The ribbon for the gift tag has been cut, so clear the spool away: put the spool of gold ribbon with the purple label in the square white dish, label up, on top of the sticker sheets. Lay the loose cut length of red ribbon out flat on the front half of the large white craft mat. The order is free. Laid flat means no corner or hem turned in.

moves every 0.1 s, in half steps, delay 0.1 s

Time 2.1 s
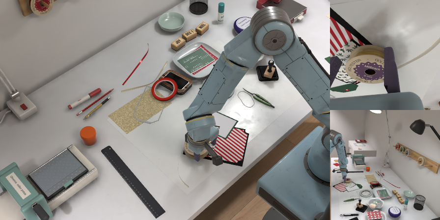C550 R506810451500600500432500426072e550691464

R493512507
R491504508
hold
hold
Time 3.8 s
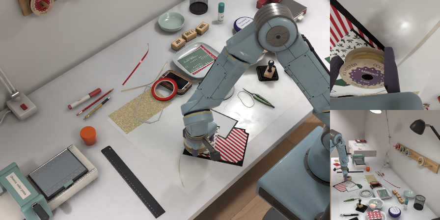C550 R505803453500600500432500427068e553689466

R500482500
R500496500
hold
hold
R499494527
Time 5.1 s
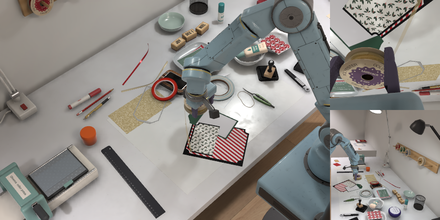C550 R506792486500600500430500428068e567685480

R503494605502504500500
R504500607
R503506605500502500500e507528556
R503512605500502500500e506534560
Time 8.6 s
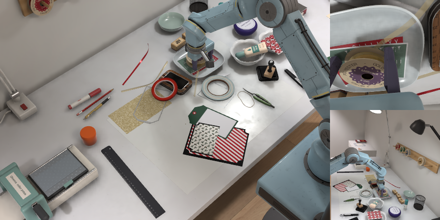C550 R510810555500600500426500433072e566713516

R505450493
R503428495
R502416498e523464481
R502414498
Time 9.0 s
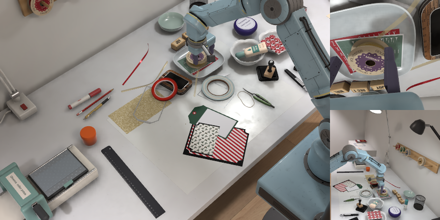C550 R511800553500600500426500433072e569707513

R502426498
R502444498
R502470500
hold
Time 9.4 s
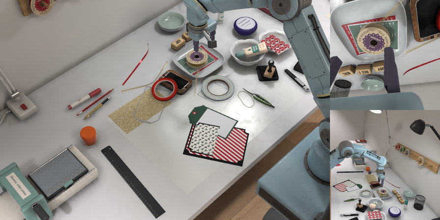C550 R511784553500600500426500433072e572700509

hold
hold
hold
B500503500
B500514500
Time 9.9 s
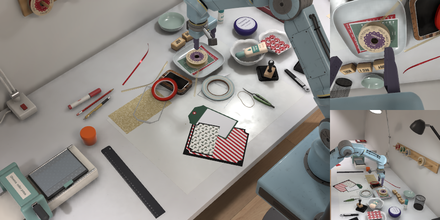C550 R511782553500600500426500433072e573700508

B500530500
B500543500
B500548499
B500543499
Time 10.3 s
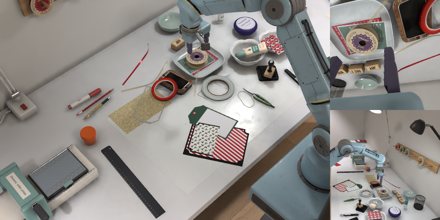C550 R503782546500600500426500433072e564700501

B500532500
B500516500
hold
hold
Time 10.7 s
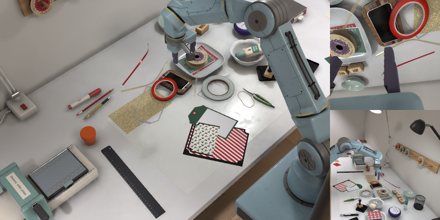C550 R492782536500600500426500433072e553700491

hold
hold
hold
R478506502502496502460
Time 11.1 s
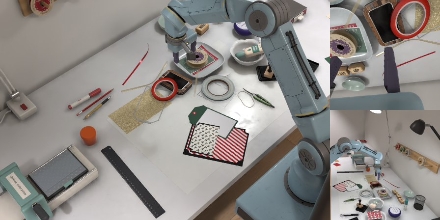C550 R493782536500600500426500433072e554700492

R454514503503490505500
R429524504506486507500
R416526507506484509500
R407532507508482509500
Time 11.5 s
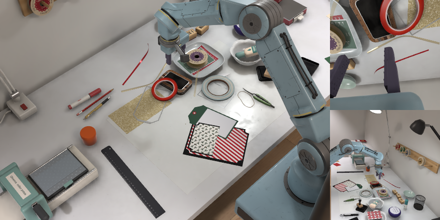C550 R484785537497600503430500429052e549705493

R410536508508482511500
R410538508508482511500
R412542510506482511500
R414546507506484509500
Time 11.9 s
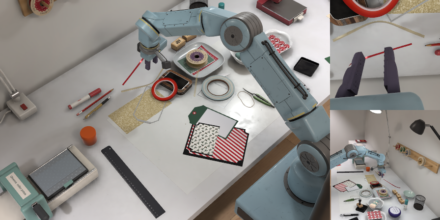C550 R464793539490599507440499420032e536718495

R420544506508484509500
R434536505506488509500
R454526505504492507500
R476514503503496504500
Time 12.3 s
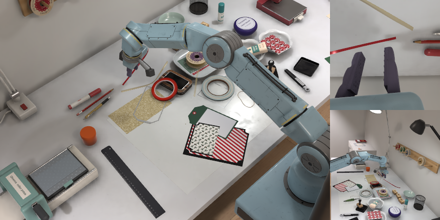C550 R447802540483598510450500413032e525734495

hold
hold
hold
hold
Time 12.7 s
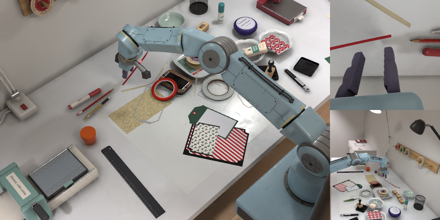C550 R444803541481598510452500412032e523737495

hold
R495518503
R491536504
R488540502
R492528502
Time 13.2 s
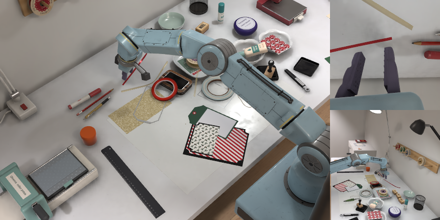C550 R443807541481598510452500412032e521740495

R493518504
R491512504
R491510504
R493510504
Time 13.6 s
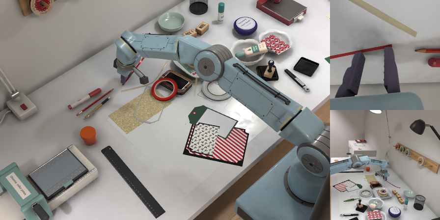C550 R441812542481598510452500412032e519746495

R497506505
hold
hold
R500504500500500500476
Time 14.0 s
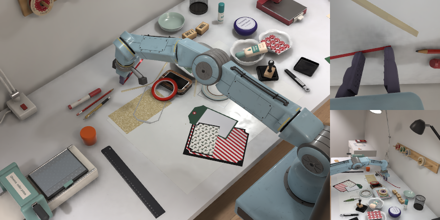C550 R440813542481598511452500412032e518749494

hold
hold
hold
hold
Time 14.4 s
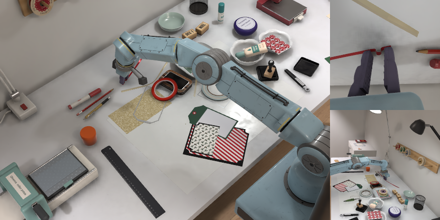C550 R440813543481598511452501412012e518749494

hold
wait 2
R502500500
R507480503
R513458505
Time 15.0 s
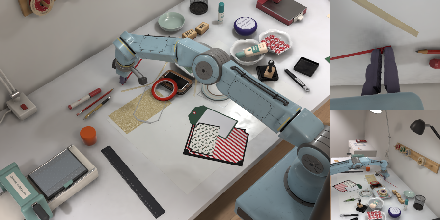C550 R440812542481598511452500412006e518748494

R518446507
R516452507
R509472504
hold
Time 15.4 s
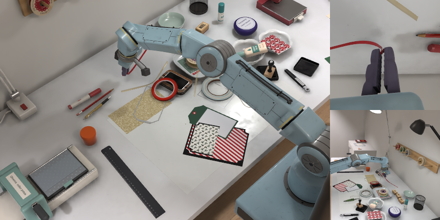C550 R444802544481598511452500412006e521741495

R500500500
hold
R500496500
R505476503
R511448504
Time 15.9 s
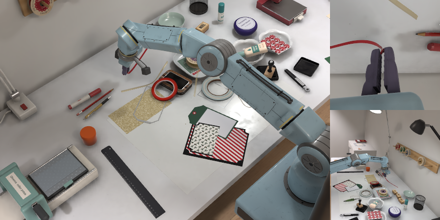C550 R444802544481598511452500412006e521740495

R518422507
R520406508
R522398508
R522400506
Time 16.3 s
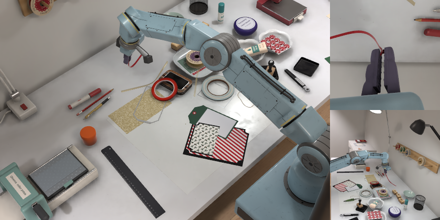C550 R447786545481598511452500412006e524732494

R522400508
R522400508
R525400501
R527408492500498498500
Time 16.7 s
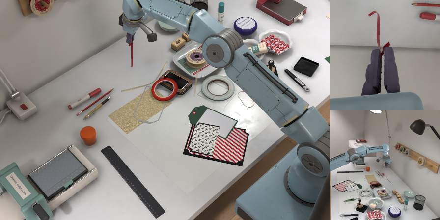C550 R452764547481598511451500413006e525728492

R529430482500494498500
R527460474499490496500
R528468470499486494500
R528478459499482494500e551432490
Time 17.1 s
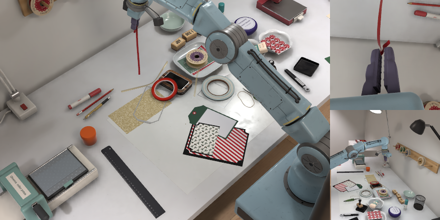C550 R458748544482598510455501411006e529719489

R536488448498478492500
R542490436498474492500
R542498426498472490500
R549504421498470488500
